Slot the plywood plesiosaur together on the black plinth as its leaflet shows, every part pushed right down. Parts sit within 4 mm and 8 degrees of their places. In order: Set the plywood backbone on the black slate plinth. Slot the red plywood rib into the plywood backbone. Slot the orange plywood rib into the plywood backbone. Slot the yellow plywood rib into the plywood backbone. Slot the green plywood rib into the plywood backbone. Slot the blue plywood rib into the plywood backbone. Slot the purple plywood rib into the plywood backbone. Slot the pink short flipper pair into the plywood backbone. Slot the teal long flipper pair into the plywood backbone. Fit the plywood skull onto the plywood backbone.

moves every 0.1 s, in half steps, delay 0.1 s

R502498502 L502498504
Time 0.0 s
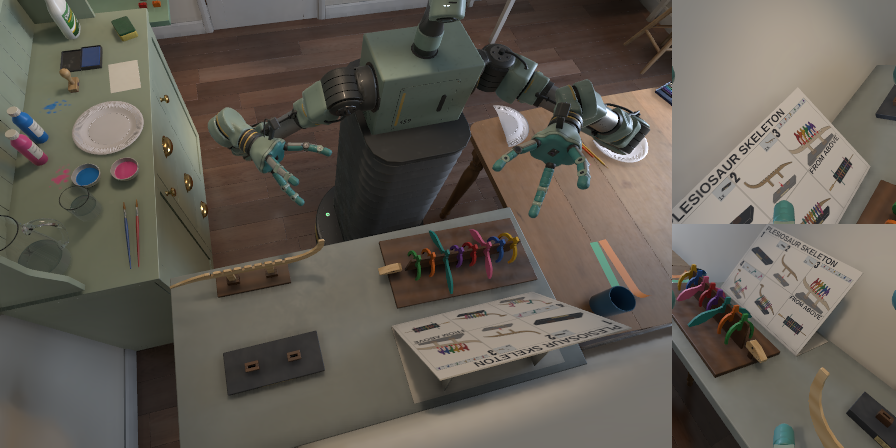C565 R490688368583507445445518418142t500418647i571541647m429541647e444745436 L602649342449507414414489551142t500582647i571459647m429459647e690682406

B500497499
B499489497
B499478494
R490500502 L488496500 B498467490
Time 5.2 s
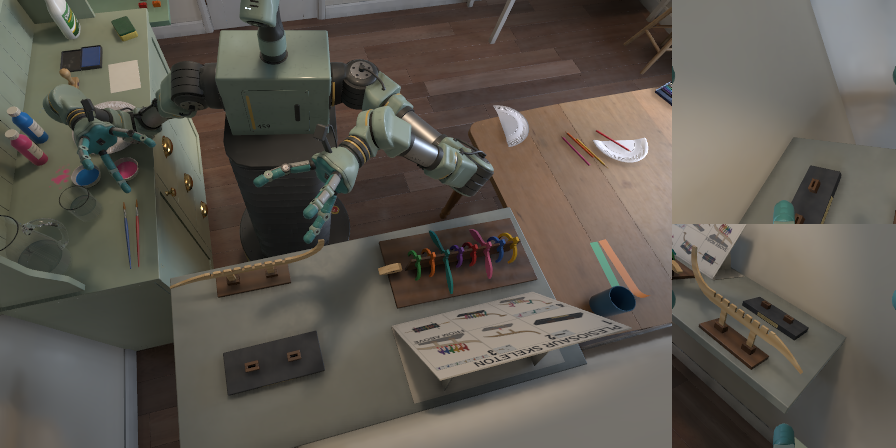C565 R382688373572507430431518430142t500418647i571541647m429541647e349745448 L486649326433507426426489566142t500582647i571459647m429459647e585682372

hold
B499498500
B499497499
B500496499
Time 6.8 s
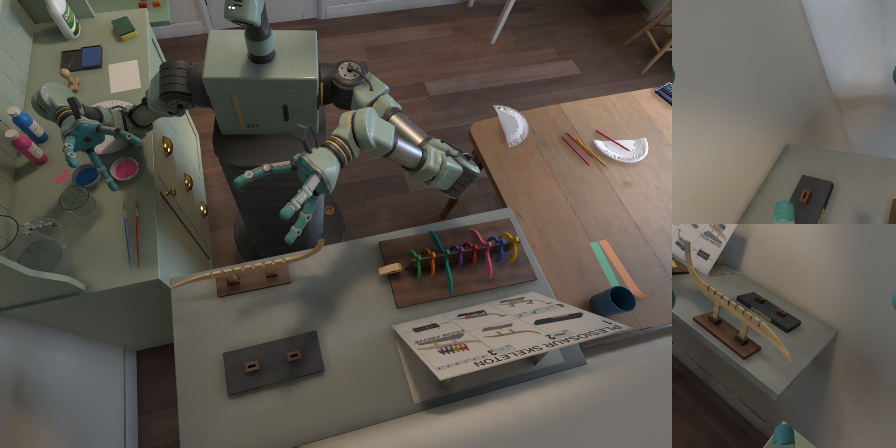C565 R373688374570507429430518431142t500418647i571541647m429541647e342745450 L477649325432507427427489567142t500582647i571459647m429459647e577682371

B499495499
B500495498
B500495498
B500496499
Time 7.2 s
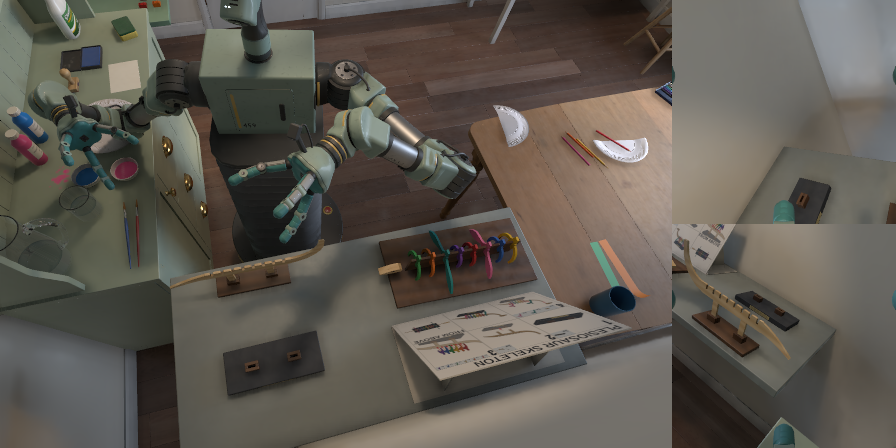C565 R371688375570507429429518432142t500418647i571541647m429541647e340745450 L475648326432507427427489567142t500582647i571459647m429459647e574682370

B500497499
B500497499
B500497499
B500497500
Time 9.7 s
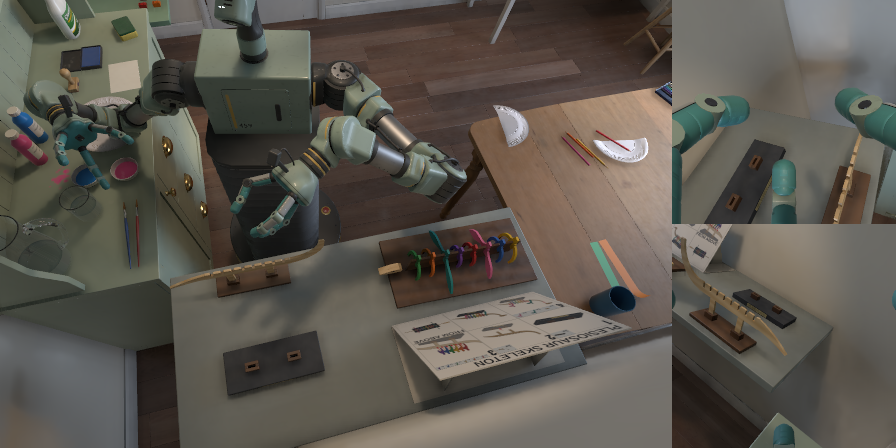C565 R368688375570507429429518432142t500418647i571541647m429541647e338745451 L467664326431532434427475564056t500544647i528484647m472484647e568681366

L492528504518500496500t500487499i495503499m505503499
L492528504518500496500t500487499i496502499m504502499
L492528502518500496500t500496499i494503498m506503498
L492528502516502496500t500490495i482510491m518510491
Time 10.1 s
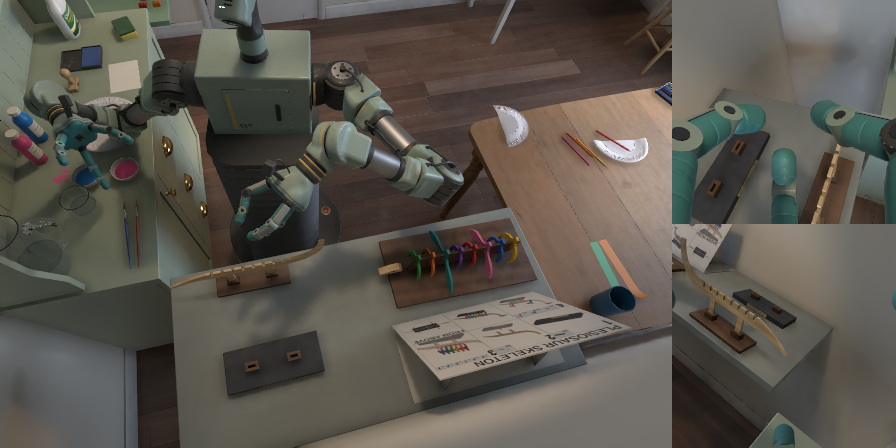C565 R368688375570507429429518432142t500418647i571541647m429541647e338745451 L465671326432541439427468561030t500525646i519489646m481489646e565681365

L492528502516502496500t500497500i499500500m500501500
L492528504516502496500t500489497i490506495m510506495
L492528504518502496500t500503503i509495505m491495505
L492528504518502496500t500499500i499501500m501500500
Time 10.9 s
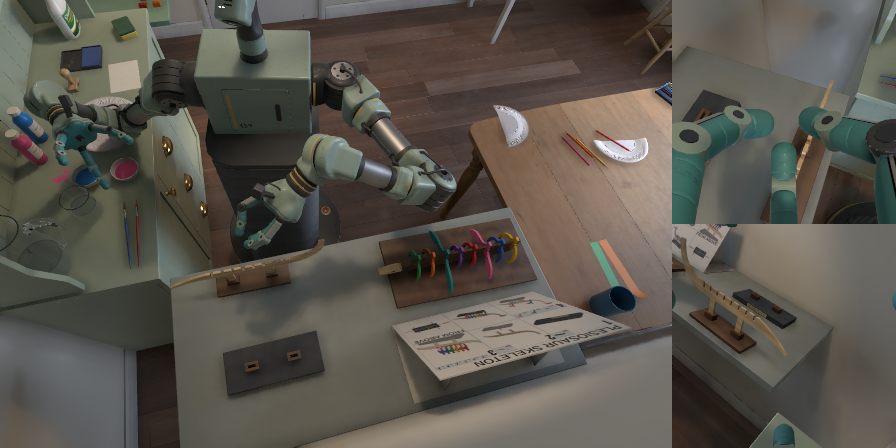C565 R368688375570507429429518432142t500418647i571541647m429541647e338745451 L461682326433555450426460555021t500520646i515491646m485491646e562683362

L492528502518502496500
L492528502516502496500
L492528502516500496500
L492528502516500496500
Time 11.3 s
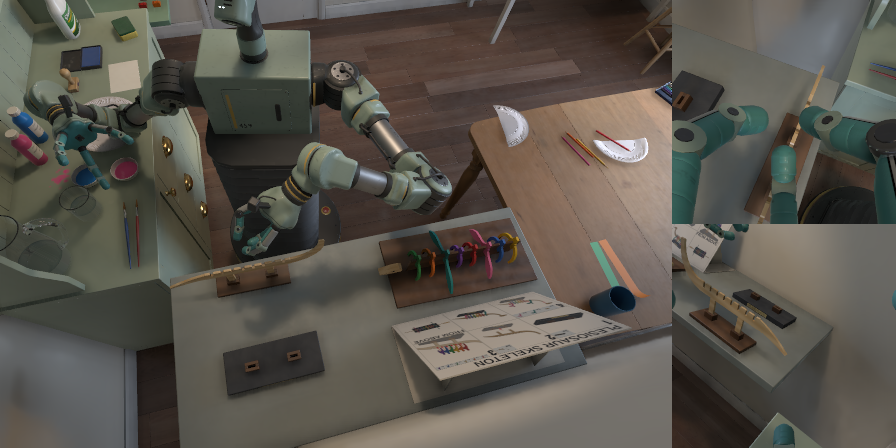C565 R368688375570507429429518432142t500418647i571541647m429541647e338745451 L459688326434562457426455551025t500520646i518490647m483490647e559684361

L492528502518500496500
L492530502518502498500
L492528504516502498500
L492530504516502496500
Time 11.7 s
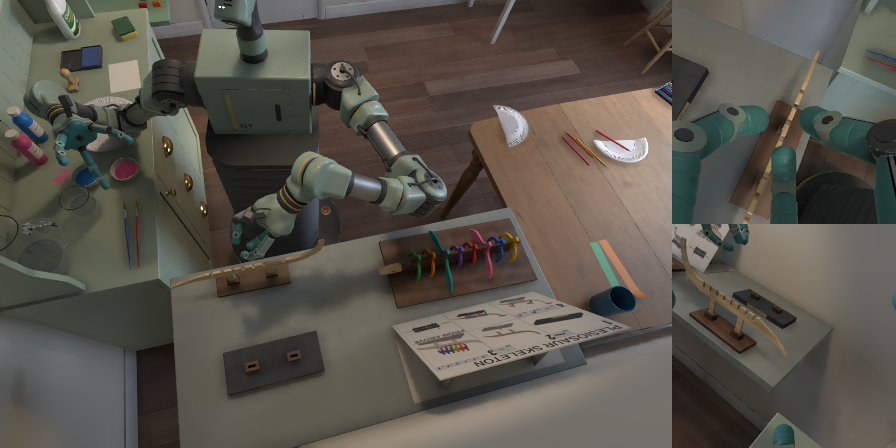C565 R368688375570507429429518432142t500418647i571541647m429541647e338745451 L457694327435568466425451545025t500520646i518490647m483490647e556687359

L492528502516500496500
L492528502518500496500
L490528502516502496500
L492528502516502496500
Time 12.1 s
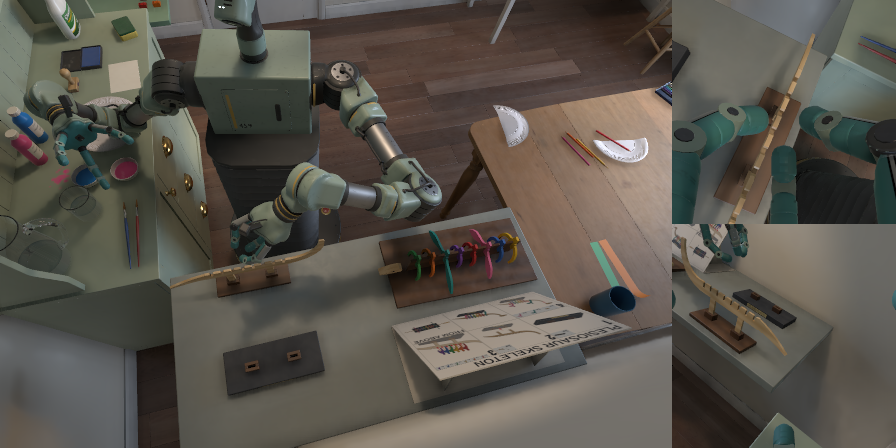C565 R368688375570507429429518432142t500418647i571541647m429541647e338745451 L455700327437573474424448540025t500520646i518490647m483490647e554688357

L492530502516502496500
L494532502516500498500
L494532502514500498500
L496532502510500498500
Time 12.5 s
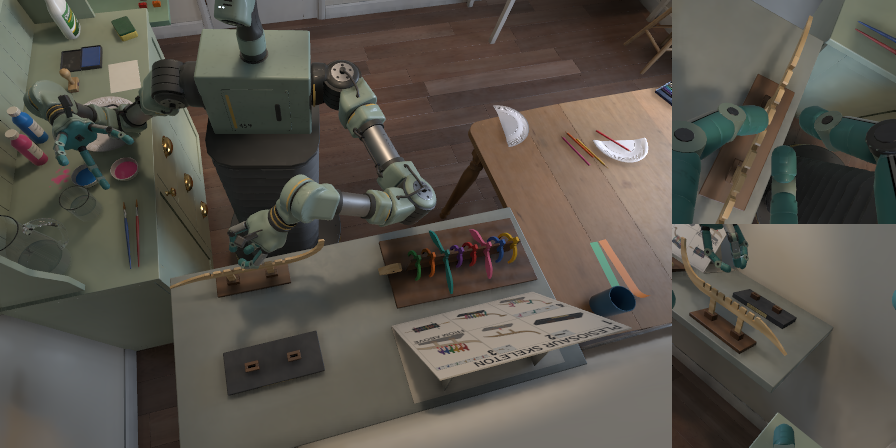C565 R368688375570507429429518432142t500418647i571541647m429541647e338745451 L454706327438576481424446536025t500520646i518490647m483490647e552690356

L498530502506500498500
L500530502
L500528502502500500500
L502526502
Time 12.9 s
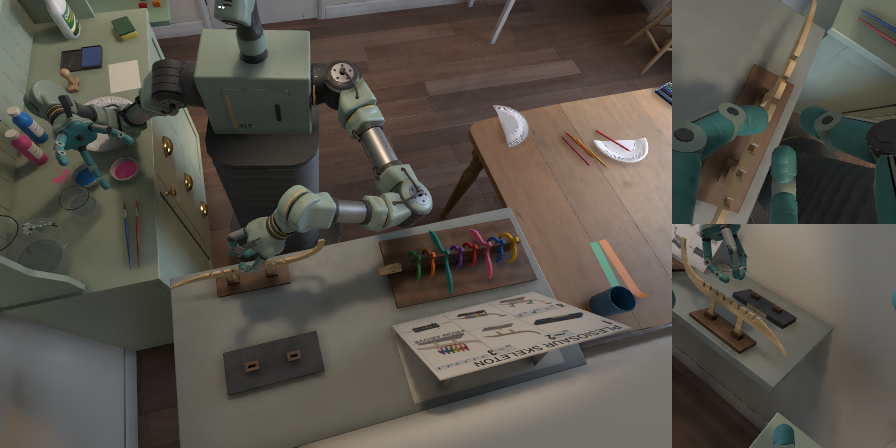C565 R368688375570507429429518432142t500418647i571541647m429541647e338745451 L453713327439578485423445533025t500520646i518490647m483490647e551694356

L502526502
L502526502
hold
hold
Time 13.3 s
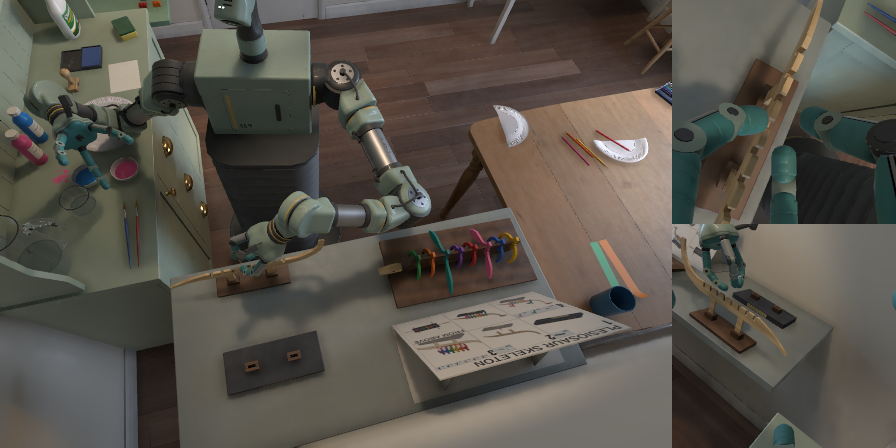C565 R368688375570507429429518432142t500418647i571541647m429541647e338745451 L453717327439578486423445533025t500520646i518490647m483490647e551696357

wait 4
L504496504
hold
L504496504
hold
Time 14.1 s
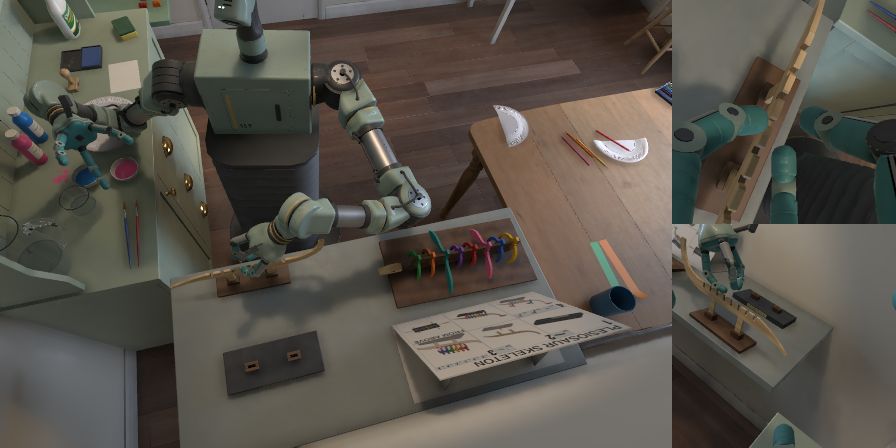C565 R368688375570507429429518432142t500418647i571541647m429541647e338745451 L453718327439578486423445533025t500520646i518490647m483490647e551697357

hold
L504510504
L508524506
L508534506498502500500
L508536504
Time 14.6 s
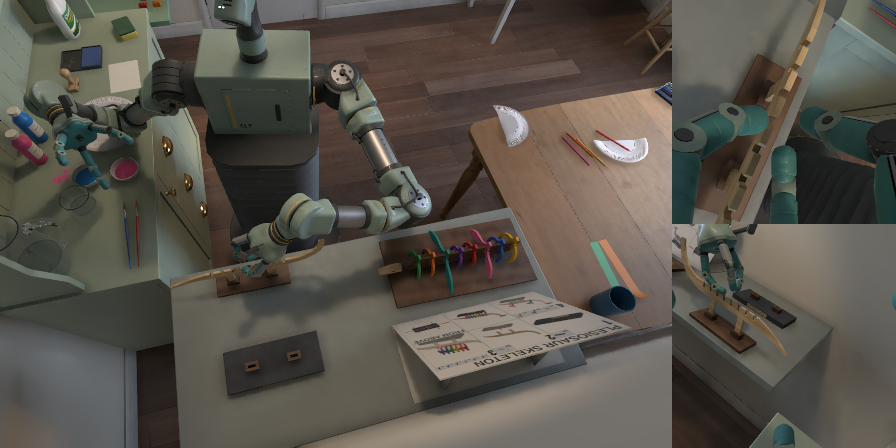C565 R368688375570507429429518432142t500418647i571541647m429541647e338745451 L453721327439578486423445533025t500520646i518490647m483490647e552699358

L504534504
L504532504
L502528502
L502526502
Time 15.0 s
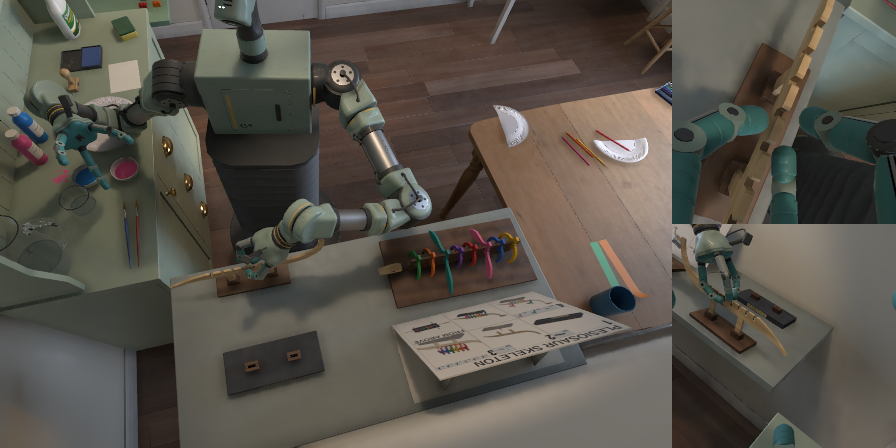C565 R368688375570507429429518432142t500418647i571541647m429541647e338745451 L454727328438577486423446534025t500520646i518490647m483490647e553703360

L502516502
hold
L502500502
Lt500496500i496502500m504502500
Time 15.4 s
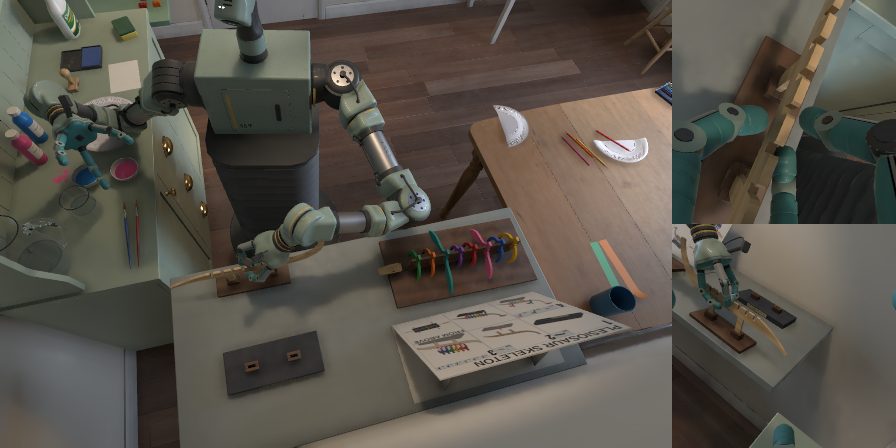C565 R368688375570507429429518432142t500418647i571541647m429541647e338745451 L454731328439578486423446534025t500520646i518490647m483490647e553705360

Li495503500m505503500
Lt500495500
Lt500495500i495503500m505503500
Lt500496500i495503500m505503500
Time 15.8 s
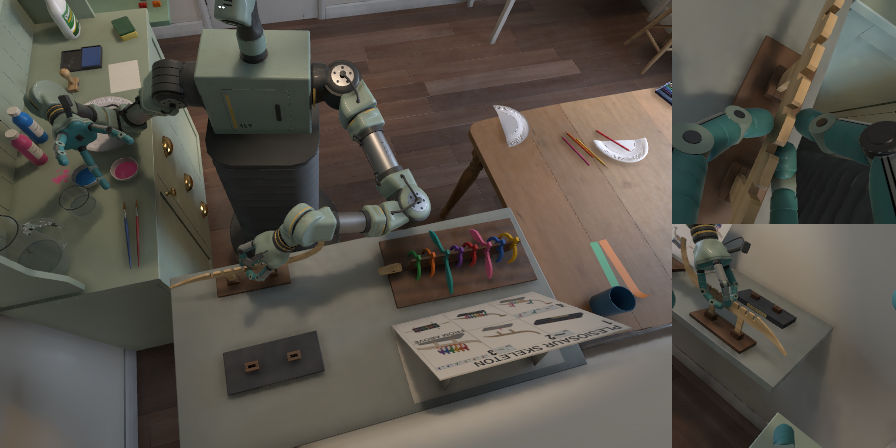C565 R368688375570507429429518432142t500418647i571541647m429541647e338745451 L454731328439578486423446534015t500515646i513492647m487492647e553705360

Lt500495500i495503500m505503500
Lt500495500i499501499m501501499
Lt500495500
Lt500494499
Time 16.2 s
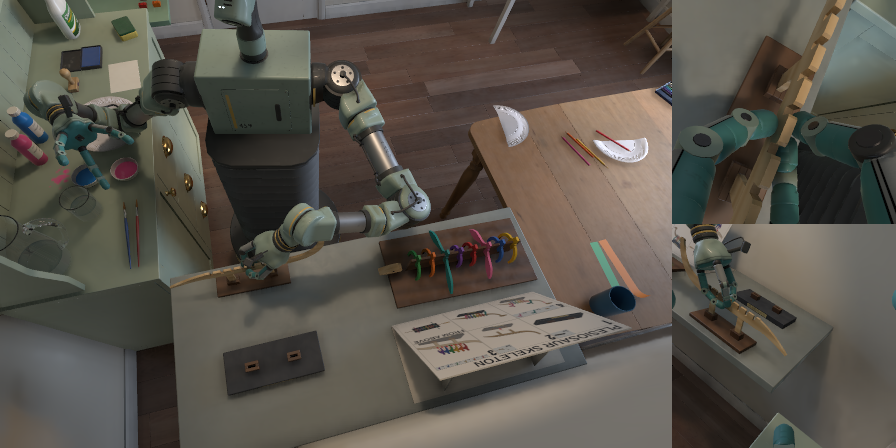C565 R368688375570507429429518432142t500418647i571541647m429541647e338745451 L454731328439578486423446534008t500511647i512493648m490495647e553705360

Lt500490494i482510490m515508492
Lt500480486i469518477m528515479
Lt500473479i461523463m534519468
L502494504t500474480i463522465
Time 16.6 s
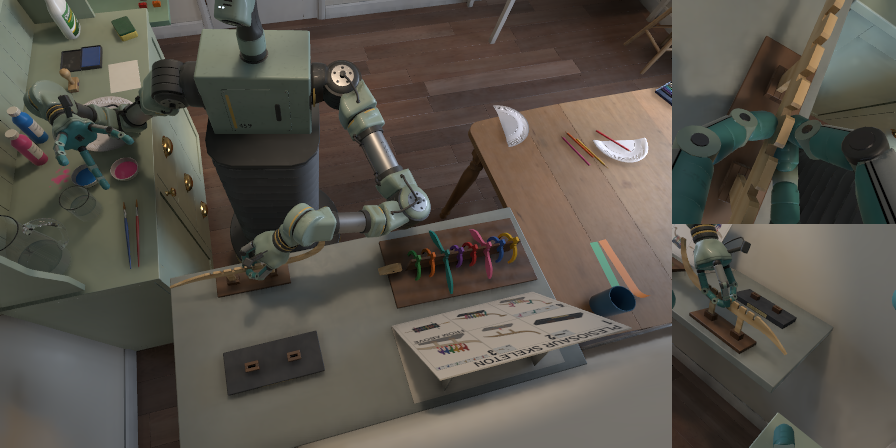C565 R368688375570507429429518432142t500418647i571541647m429541647e338745451 L454731328439578486423446534001t500507645i510493647m494498644e553705360

L502478504
L502458502t500474480i464522466e494482492
L504428494e492462486
L510412480m531516470e492446484
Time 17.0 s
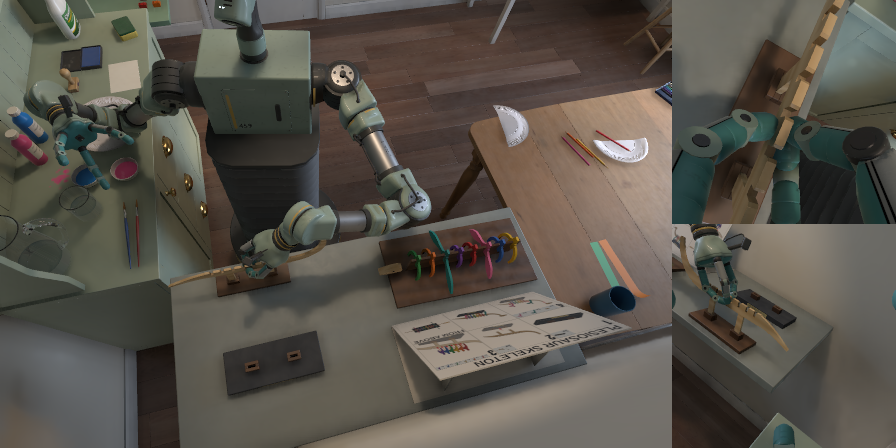C565 R368688375570507429429518432142t500418647i571541647m429541647e338745451 L454726328439578486423446534000t500506645i510493647m495499644e553702359

L521418448e490444484
L531440416502498500500i465523467
L539466393i468525467
L544484383500498500500
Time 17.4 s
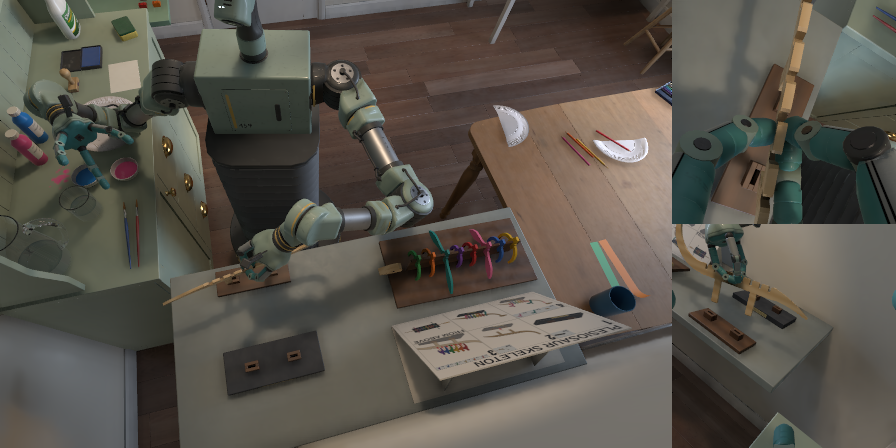C565 R368688376570507429429518432142t500418647i571541647m429541647e338745451 L457714319439578486423446534000t500507645i506491646m494500644e552694357

L546494383
L544498383498498500500
L544496383
L544500385
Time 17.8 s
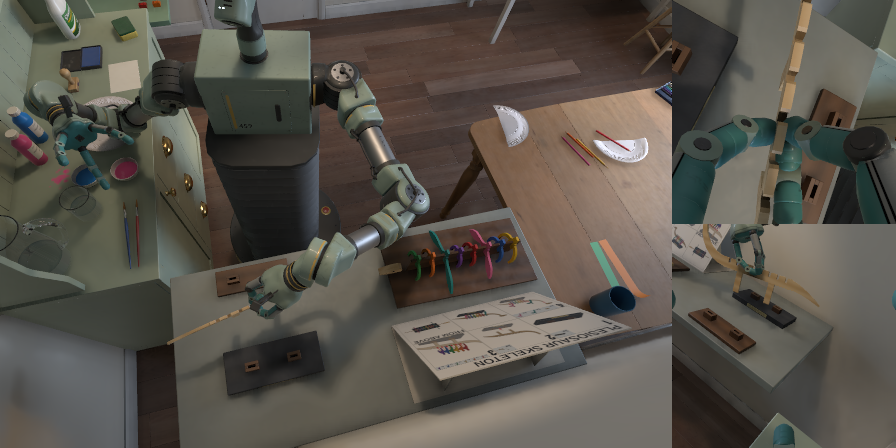C565 R368688375570507429429518432142t500418647i571541647m429541647e338745451 L464712297439578486423445533000t500507645i506491646m494500644e547689354

L539516399498498500500
L531534416
L521544448
L512544476
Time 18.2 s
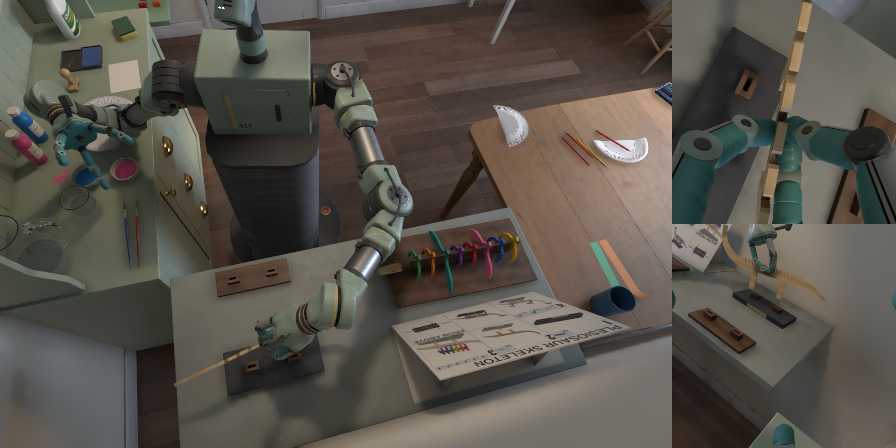C565 R368688375570507429429518432142t500418647i571541647m429541647e338745451 L471715278439578486423445533000t500507645i506491646m494500644e535684350

L506530496
hold
hold
L502498504500498500500
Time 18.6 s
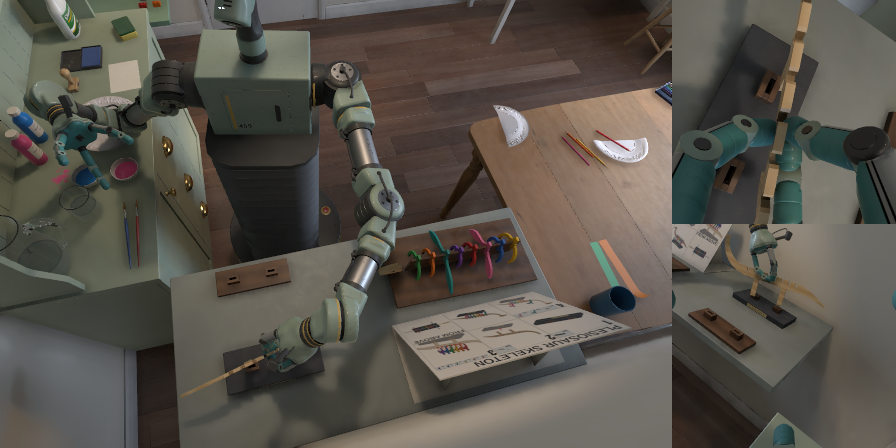C565 R369688375570507429429518432142t500418647i571541647m429541647e338745451 L472721274439578485423445533000t500507645i506491646m494500644e532686349

hold
hold
L502496504498502498500
L500496504496506496500
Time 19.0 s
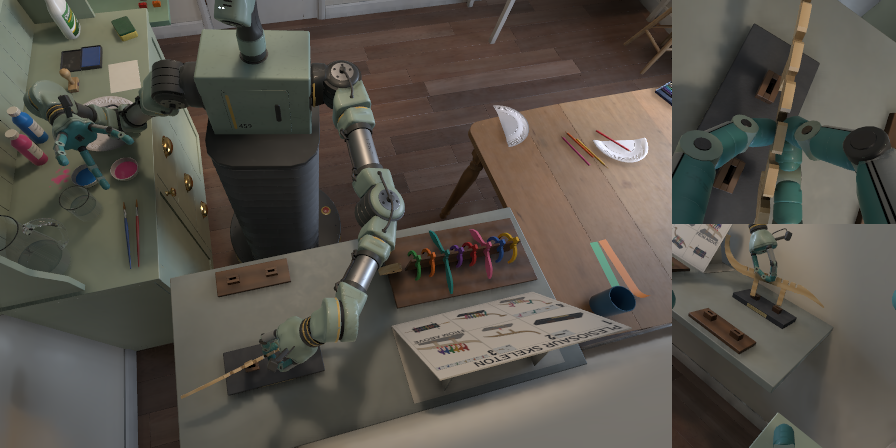C565 R368688375570507429429518432142t500418647i571541647m429541647e338745451 L472722274439578485422446532000t500507645i506491646m494500644e533687349

L500494504492512492500
L498494504490516490500
L498494502486520486500
L496494502484522484500
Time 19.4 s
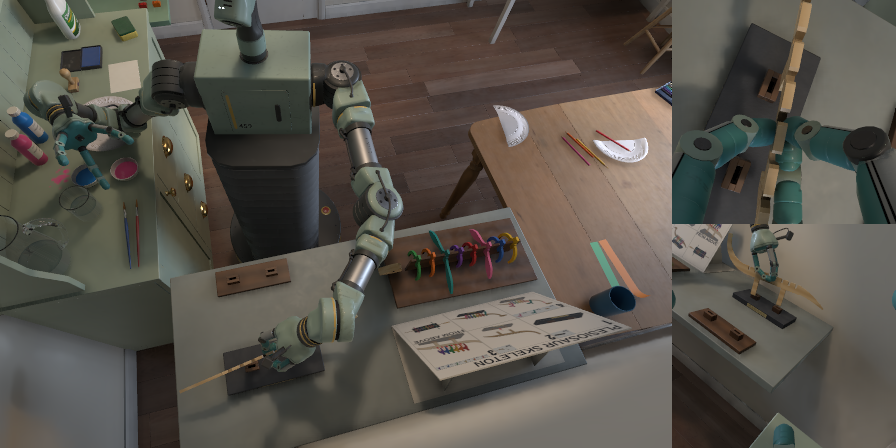C565 R368688375570507429429518432142t500418647i571541647m429541647e338745451 L472721274442580485423451540000t500507645i506491646m494500644e531685349

L496494504484520486500
L498494504488516488500
L500496504492512492500
L500496504494508494500
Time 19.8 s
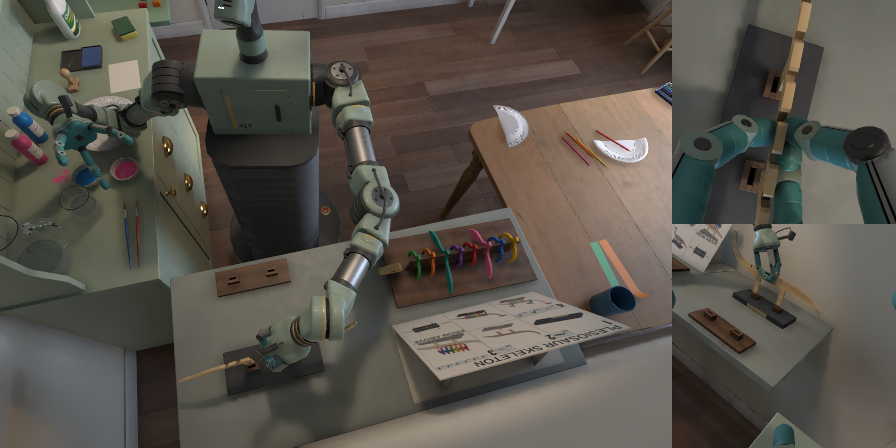C565 R368688375570507429429518432142t500418647i571541647m429541647e338745451 L471721274447584485424462553000t500507645i506491646m494500644e529682348

hold
hold
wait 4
L502496506
hold
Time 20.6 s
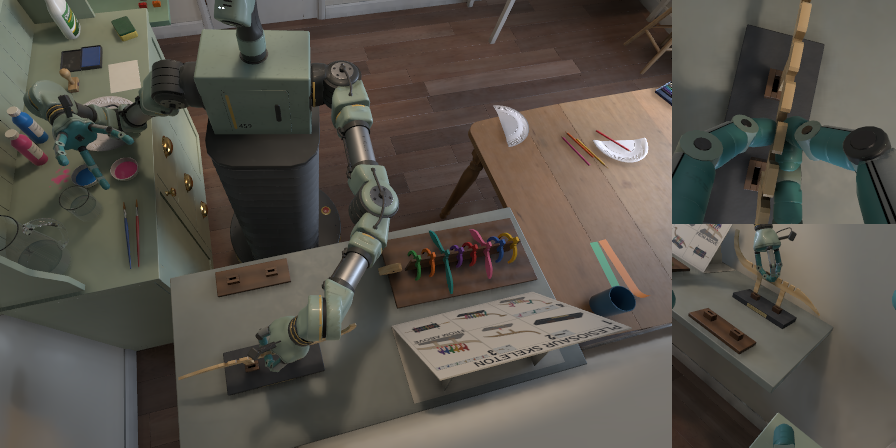C565 R368688375570507429429518432142t500418647i571541647m429541647e338745451 L471721274449584484425465556000t500507645i506491646m494500644e528682348

hold
hold
L504498502
L504502500500502500500
L504504496
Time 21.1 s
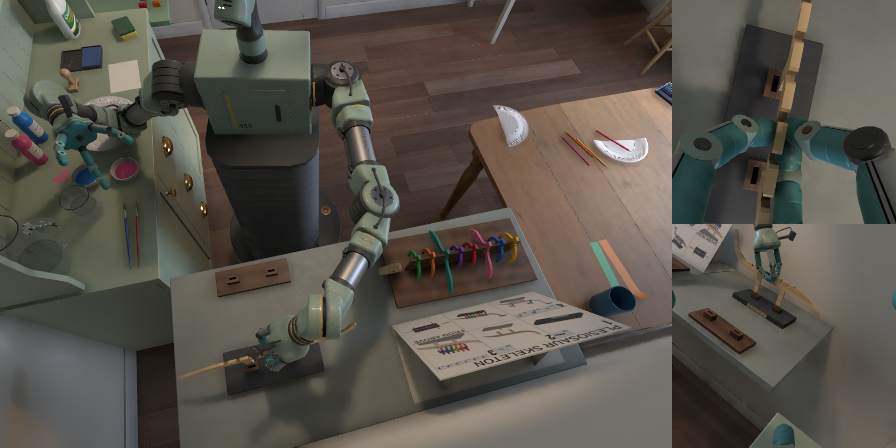C565 R368688375570507429429518432142t500418647i571541647m429541647e338745451 L471721274449584484425465556000t500507645i506491646m494500644e529682348

L504506496
L504506494
L504508496
L504508500
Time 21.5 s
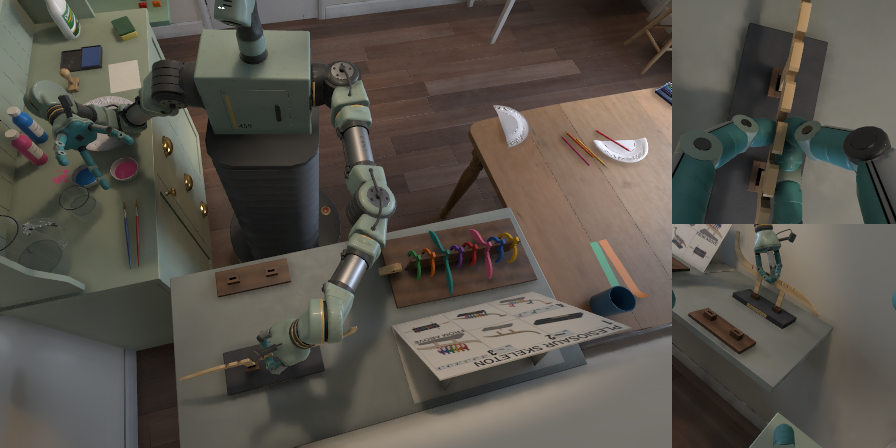C565 R368688375570507429429518432142t500418647i571541647m429541647e338745451 L472722273449584485426465557000t500507645i506491646m494500644e526682348

L502510502
L502510504
L502512504
L502510504
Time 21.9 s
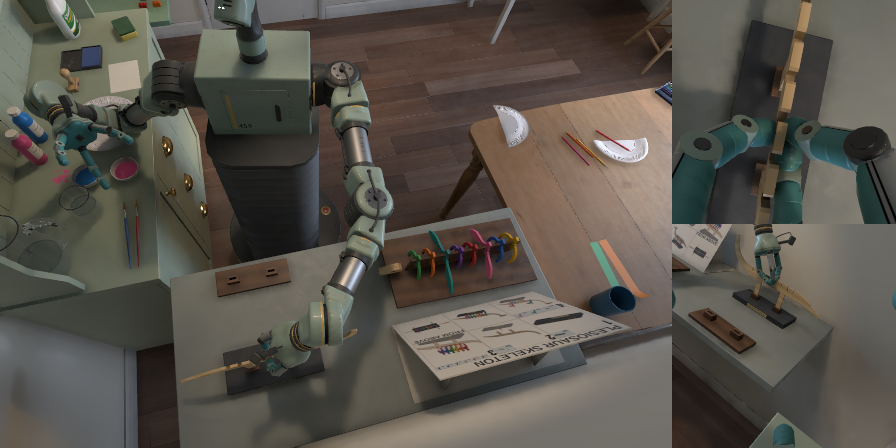C565 R368688375570507429429518432142t500418647i571541647m429541647e338745451 L472725272449584485426465557000t500507645i506491646m494500644e526683348

L502510504
L502510504
L502510504
L504510504
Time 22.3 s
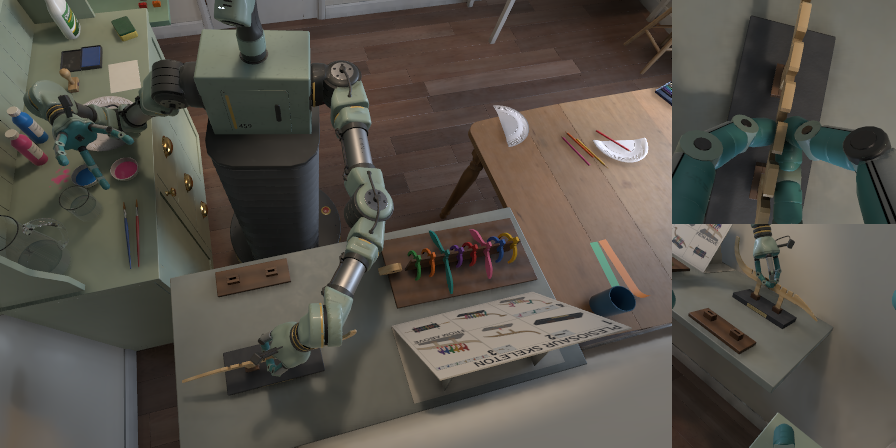C565 R368688375570507429429518432142t500418647i571541647m429541647e338745451 L472727272449584485426465557000t500507645i506491646m494500644e526684348

L502508504
hold
L502496504
hold
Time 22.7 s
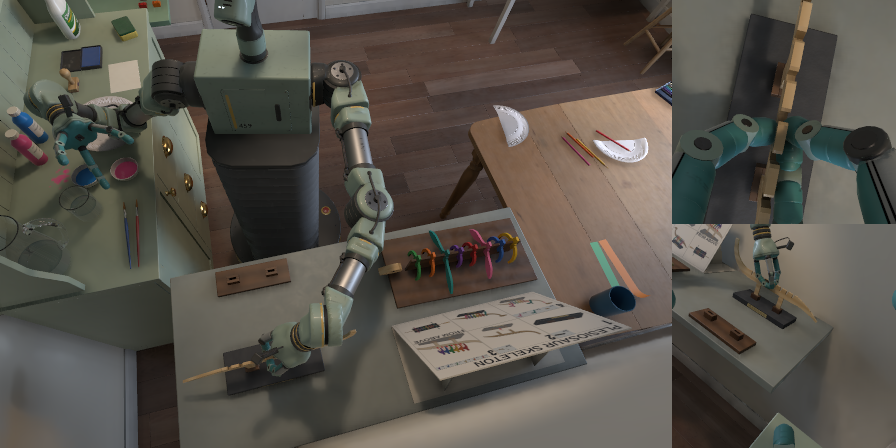C565 R368688376570507429429518432142t500418647i571541647m429541647e338745451 L472728272448584485426465557000t500507645i507492646m494501644e526685348

hold
hold
hold
hold
